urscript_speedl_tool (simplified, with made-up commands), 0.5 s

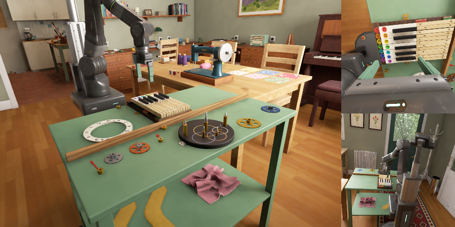R -141 250 1057, 1 100 0, 58 0 -81, 110. Base. Camera 410, -2 39 92, 100 4 0

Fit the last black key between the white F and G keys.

speedl(in_tool([-0.017, -0.036, -0.019, 0.00, 0.00, 0.00]), a=5)
rq_move(1)
set_base([0.000, 0.000, 0.000])
